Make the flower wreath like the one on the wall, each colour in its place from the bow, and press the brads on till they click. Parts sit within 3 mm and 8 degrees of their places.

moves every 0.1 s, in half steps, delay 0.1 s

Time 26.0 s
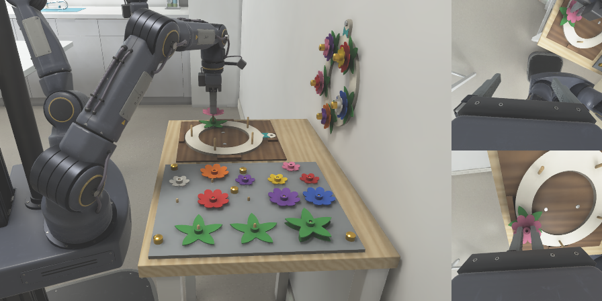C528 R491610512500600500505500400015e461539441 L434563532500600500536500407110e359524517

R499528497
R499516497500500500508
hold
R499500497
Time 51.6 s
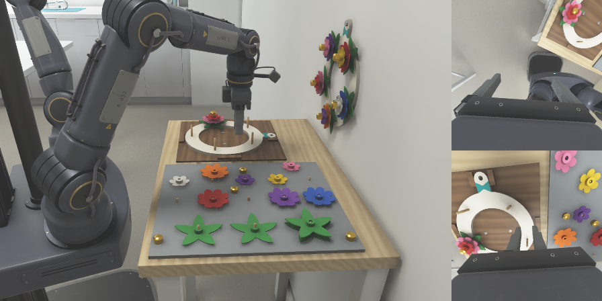C528 R510606463499600501505501400023e461526407 L434563532500600500536500407110e359524517

R541500398
R541500398
R538502399
R542502396
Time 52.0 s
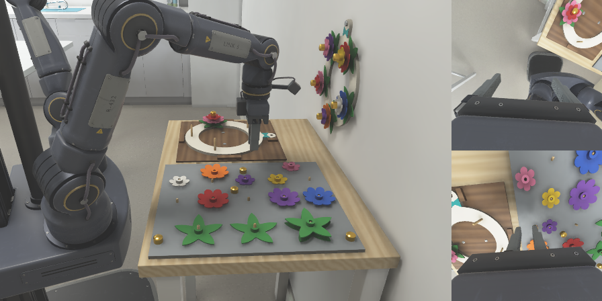C528 R519606442499600501505501400023e460525397 L434563532500600500536500407110e359524517

R541502398
R540504400
R539504397
R540504400
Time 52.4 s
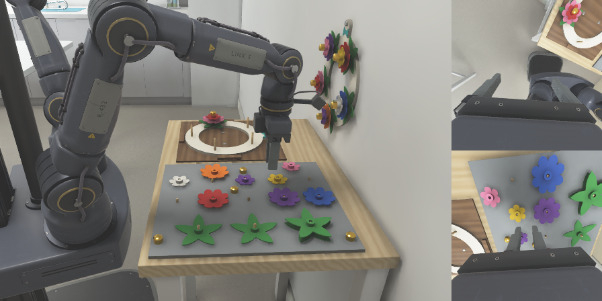C528 R527607421499600501505501400023e460525389 L434563531500600500536500407110e359524517

R542504396
R540506400
R537508401
R537508407
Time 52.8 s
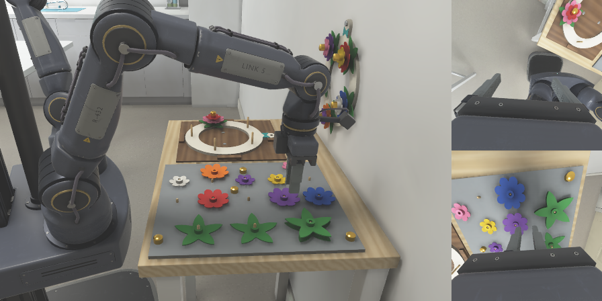C528 R536608399499600501505501400023e462527384 L434563531500600500536500407110e359524517

R529506425
R520506445
R511510470
R502512490
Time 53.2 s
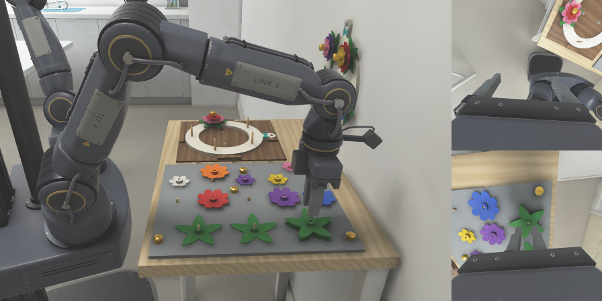C528 R541610385499600500505501400023e466530381 L434563531500600500536500407110e359524517

R498508499
R497502501
hold
hold
hold
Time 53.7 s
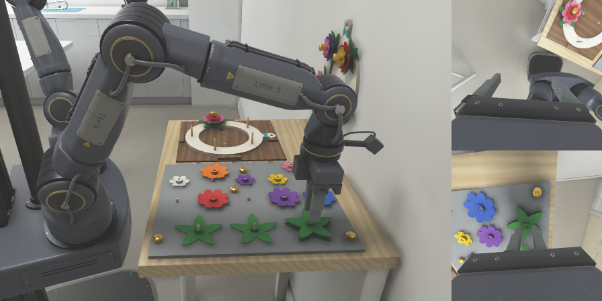C528 R542612384499600500505500400023e467531381 L434563531500600500536500407110e359524517

hold
R497498503
hold
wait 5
R500512500
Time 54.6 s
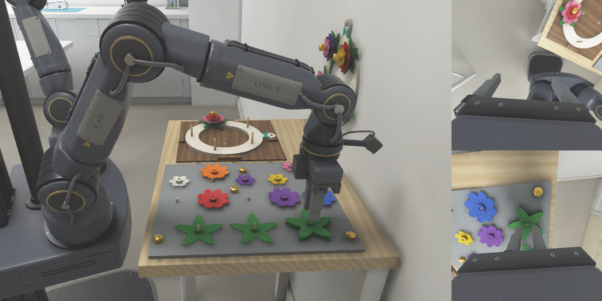C528 R542612385499600500505500400023e467531381 L434563531500600500536500407110e359524517

R501524498
R501530498
R498522499
R497512501
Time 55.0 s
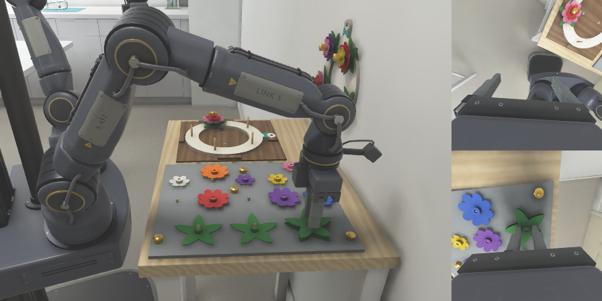C528 R542617385499600500505500400023e468532381 L434563531500600500536500407110e359524517

hold
hold
R498498499501500498493
hold
hold
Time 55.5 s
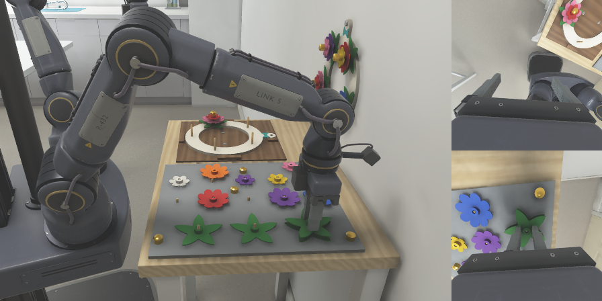C528 R542618385500600500505500400023e468532381 L434563531500600500536500407110e359524517

hold
hold
hold
hold
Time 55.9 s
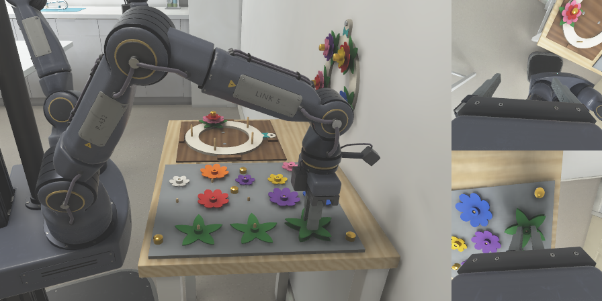C528 R542618385500600501505501400017e468532381 L434563531500600500536500407110e359524517

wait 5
R498490499
R498480499
R498468499
R498466505
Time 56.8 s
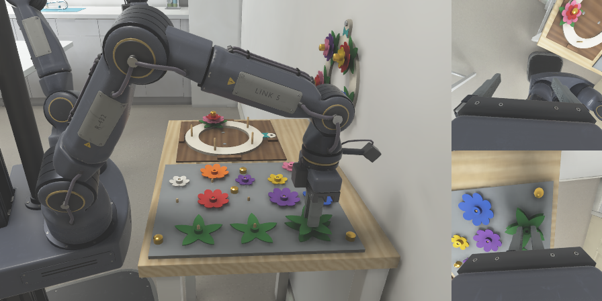C528 R542615385500600501505501400016e468532381 L434563531500600500536500407110e359524517

R494470524
R490478548
R481484577
R477484597
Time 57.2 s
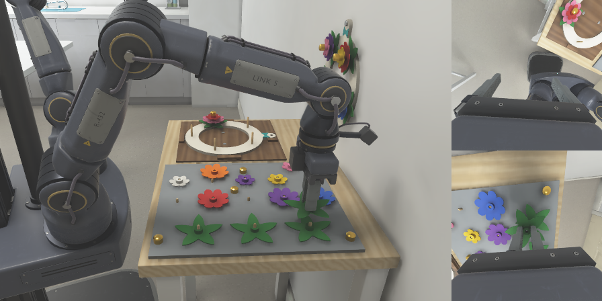C528 R541610391500600501505501400016e466530382 L434563531500600500536500407110e359524517

R475486607
R476490608
R476494609
R476494608
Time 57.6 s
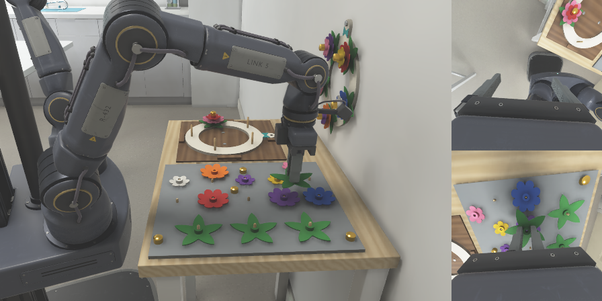C528 R536608414500600500505500400016e464528388 L434563531500600500536500407110e359524517

R476494609
R476494609500500500500
R475496605
R475496605
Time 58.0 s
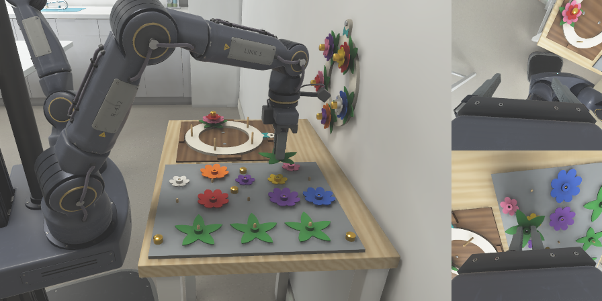C528 R532607437500600500505500400016e466528397 L434563532500600500536500407110e359524517

R476498608
R477498606
R477498606
R476498608
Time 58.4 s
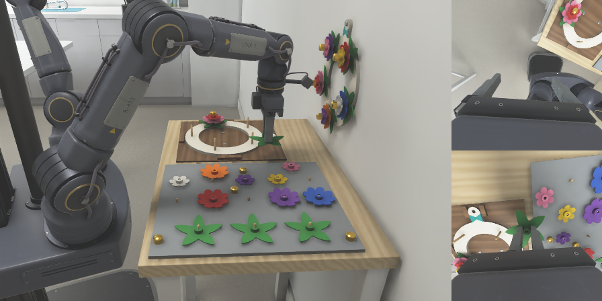C528 R527606460500600500505500400016e468531408 L434563532500600500536500407110e359524517

R476500603
R476502603
R476502608
R477502606
